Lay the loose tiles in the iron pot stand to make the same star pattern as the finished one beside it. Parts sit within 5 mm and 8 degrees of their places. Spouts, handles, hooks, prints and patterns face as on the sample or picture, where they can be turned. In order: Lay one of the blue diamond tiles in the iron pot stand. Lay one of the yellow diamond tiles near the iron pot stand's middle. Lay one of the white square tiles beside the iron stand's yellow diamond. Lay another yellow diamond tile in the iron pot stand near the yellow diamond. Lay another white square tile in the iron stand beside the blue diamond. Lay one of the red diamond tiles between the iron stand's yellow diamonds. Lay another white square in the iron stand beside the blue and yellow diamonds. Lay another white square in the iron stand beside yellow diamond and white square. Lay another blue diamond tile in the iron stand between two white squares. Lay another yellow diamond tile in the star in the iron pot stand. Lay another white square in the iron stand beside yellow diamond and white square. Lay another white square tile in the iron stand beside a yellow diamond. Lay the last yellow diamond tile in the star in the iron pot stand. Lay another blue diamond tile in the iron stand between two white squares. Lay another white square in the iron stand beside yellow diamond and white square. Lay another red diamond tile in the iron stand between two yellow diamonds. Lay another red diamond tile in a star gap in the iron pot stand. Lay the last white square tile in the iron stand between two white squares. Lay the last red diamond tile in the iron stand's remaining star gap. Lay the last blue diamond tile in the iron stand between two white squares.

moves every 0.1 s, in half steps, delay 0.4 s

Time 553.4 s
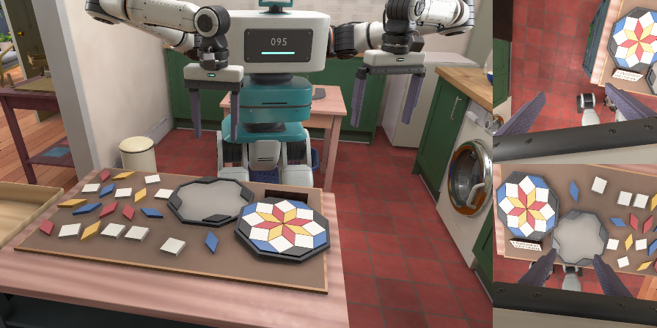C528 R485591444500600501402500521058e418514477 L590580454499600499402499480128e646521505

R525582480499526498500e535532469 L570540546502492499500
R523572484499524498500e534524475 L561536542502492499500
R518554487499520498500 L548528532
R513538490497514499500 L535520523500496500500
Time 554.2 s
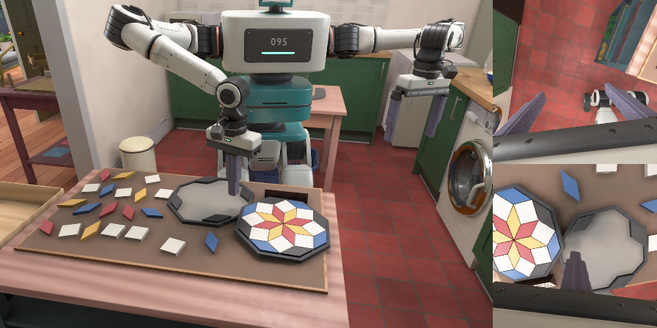C528 R495624437500600500415500553000e432526464 L618597472499600500404499471128e660537535

hold
hold
hold
R502512499
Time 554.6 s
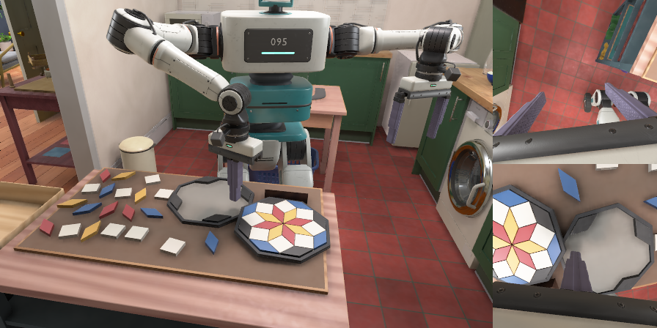C528 R495625436500600500416500554000e433527463 L620598473500600500404499471128e660538537

R503524498
R503528498 L500500500
R503522498
R503514498
R503506498
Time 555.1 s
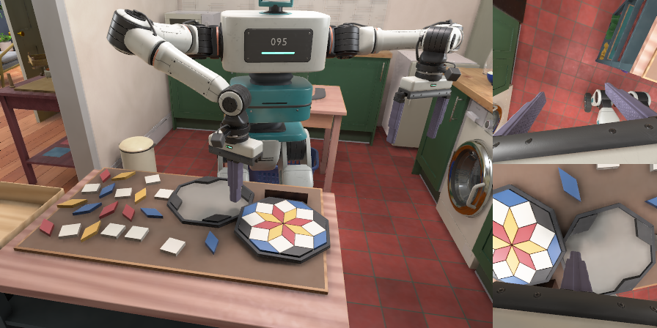C528 R496628436500600500416500554000e433528463 L620598473500600500404500470128e660538537

R503502498
R505500497
R509500495
R512500493
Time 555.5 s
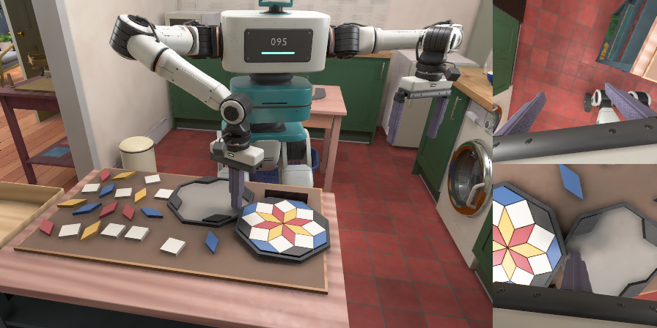C528 R496631436500600500416500554000e435530462 L620598473500600500404500471128e660538537

R514500492
R519500488
R523500484
R521500485
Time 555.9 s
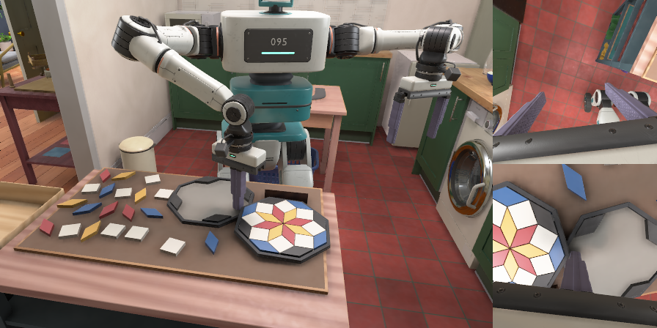C528 R497631435499600501416499555000e436530461 L620598473500600500404500471128e660538537

R519500488
R519500488
R517498490
R515498491
